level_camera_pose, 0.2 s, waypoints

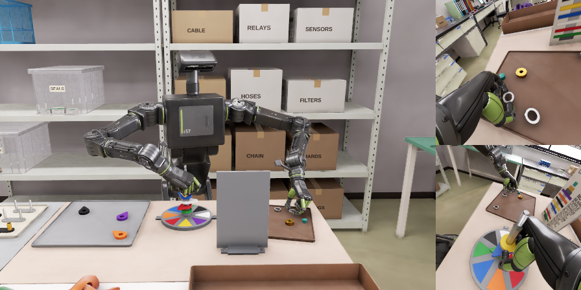R -125 536 1260, 7 93 37, 99 0 -17, 24, tips 18 20 107, 17 73 108, 6 45 64, -10 42 57, -22 42 52. L 294 634 1280, -33 93 -17, -45 0 89, 13, tips 17 -27 107, 17 -65 108, 6 -45 63, -10 -42 56, -22 -42 51. Base. Camera 642, 0 26 96, 100 0 0
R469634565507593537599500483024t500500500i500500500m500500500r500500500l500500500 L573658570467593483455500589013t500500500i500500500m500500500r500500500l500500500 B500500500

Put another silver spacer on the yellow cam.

R469634565507593537599499483029t498496500i499504499m500500501l501499499 L572653570466593483456500590000t500493497i501509496m500500501r500500501
